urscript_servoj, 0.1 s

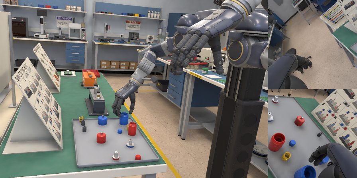R joints 67 67 -117 125 26 -60 55, 382 -142 919, -1 0 -100, 94 34 -1, 50, tips 15 14 124, 23 79 126, 6 79 125, -10 40 66, -21 39 60. L joints 93 89 -45 112 94 -97 18, 361 381 1226, 0 0 -100, -100 0 0, 96, tips 15 12 123, 21 -106 124, 4 -106 125, -13 -107 122, -28 -104 102. Torso joints 639. Base. Camera 664 867 1314, -29 -92 -26, -96 28 8
servoj([1.1771, 1.1633, -2.0385, 2.1874, 0.4536, -1.0400, 0.9611]) # right
rq_move(121) # right
set_thumb([0.015, 0.014, 0.124]) # right
set_index([0.023, 0.079, 0.126]) # right
set_middle([0.006, 0.079, 0.125]) # right
set_ring([-0.010, 0.040, 0.066]) # right
set_little([-0.021, 0.039, 0.060]) # right
servoj([1.6306, 1.5496, -0.7812, 1.9477, 1.6436, -1.6998, 0.3177]) # left
rq_move(0) # left
set_thumb([0.015, 0.012, 0.123]) # left
set_index([0.021, -0.106, 0.124]) # left
set_middle([0.004, -0.106, 0.125]) # left
set_ring([-0.013, -0.107, 0.122]) # left
set_little([-0.028, -0.104, 0.102]) # left
set_torso([0.639])
set_base([0.000, 0.000, 0.0000])

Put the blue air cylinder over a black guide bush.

servoj([1.1889, 1.1356, -2.0761, 2.1633, 0.4091, -1.0164, 0.9632]) # right
set_thumb([0.016, 0.014, 0.124]) # right
set_middle([0.006, 0.080, 0.125]) # right
set_base([0.000, 0.000, -0.0001])
